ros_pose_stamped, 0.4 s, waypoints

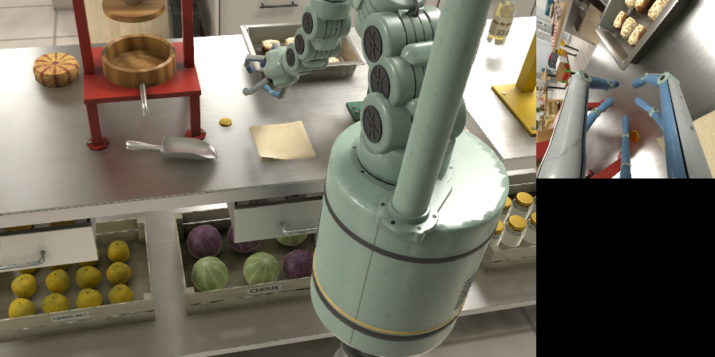R 546 -384 996, 65 -40 -65, -27 67 -69, 60, tips 0 -31 192, 28 -9 192, 15 20 190, -31 43 195, -28 -9 192. Camera -188 808 1898, 37 -64 -67, -84 -54 5
pose: {position: {x: 0.5462, y: -0.3840, z: 0.9961}, orientation: {x: -0.257, y: 0.870, z: -0.314, w: 0.279}}
gripper: {position: 0.0601}
thumb: {thumb_x: 0.0000, thumb_y: -0.0307, thumb_z: 0.1917}
index: {index_x: 0.0282, index_y: -0.0092, index_z: 0.1916}
middle: {middle_x: 0.0146, middle_y: 0.0201, middle_z: 0.1904}
ring: {ring_x: -0.0313, ring_y: 0.0431, ring_z: 0.1948}
little: {little_x: -0.0282, little_y: -0.0092, little_z: 0.1916}

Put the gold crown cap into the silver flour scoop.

pose: {position: {x: 0.5517, y: -0.3353, z: 0.9751}, orientation: {x: -0.313, y: 0.931, z: -0.148, w: 0.121}}
gripper: {position: 0.0527}
thumb: {thumb_x: 0.0000, thumb_y: -0.0321, thumb_z: 0.1916}
index: {index_x: 0.0305, index_y: -0.0099, index_z: 0.1916}
middle: {middle_x: 0.0185, middle_y: 0.0254, middle_z: 0.1915}
ring: {ring_x: -0.0187, ring_y: 0.0262, ring_z: 0.1916}
little: {little_x: -0.0305, little_y: -0.0099, little_z: 0.1916}
